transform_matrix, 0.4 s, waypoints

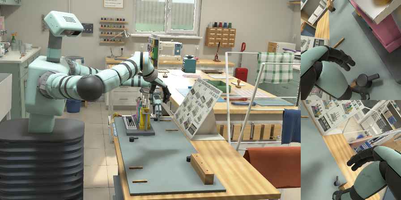R 499 -263 273, 0 0 -100, 94 35 0, 52, tips 13 7 104, 20 72 105, 5 72 106. L 601 290 54, 0 -1 -100, -19 98 -1, 52, tips 13 -7 105, 21 -71 105, 5 -71 105. Base. Camera 211 -1679 631, 17 96 -24, 99 -16 5
right matrix: -0.345 0.938 -0.002 0.499 0.938 0.345 0.005 -0.263 0.005 0.000 -1.000 0.273; gripper: 0.052; thumb: 0.013 0.007 0.104; index: 0.020 0.072 0.105; middle: 0.005 0.072 0.106
left matrix: -0.982 -0.191 0.002 0.601 -0.191 0.982 -0.007 0.290 0.000 -0.008 -1.000 0.054; gripper: 0.052; thumb: 0.013 -0.007 0.105; index: 0.021 -0.071 0.105; middle: 0.005 -0.071 0.105
base: 0.000 0.000 0.000

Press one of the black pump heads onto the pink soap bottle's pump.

right matrix: -0.346 0.938 -0.002 0.499 0.938 0.346 0.005 -0.263 0.005 0.000 -1.000 0.273; gripper: 0.053; thumb: 0.012 0.007 0.104; index: 0.021 0.073 0.105
left matrix: -0.982 -0.188 0.002 0.602 -0.188 0.982 -0.001 0.291 -0.002 -0.002 -1.000 0.051; thumb: 0.013 -0.006 0.105; middle: 0.005 -0.072 0.105
